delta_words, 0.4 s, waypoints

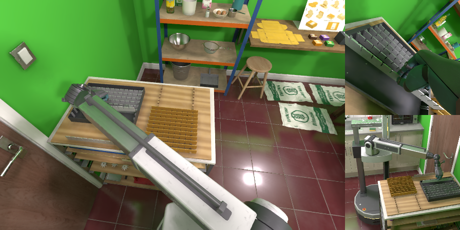R -379 687 572, 4 100 -1, 8 0 100, 0, tips 15 41 122, 23 53 121, 6 53 123, -8 28 65, -17 31 58. Base. Head 10 53. Camera 1669, 0 80 60, 100 0 0

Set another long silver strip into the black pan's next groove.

R down 10t502515493i499494498m500492496r500500499l501500500 B500500500
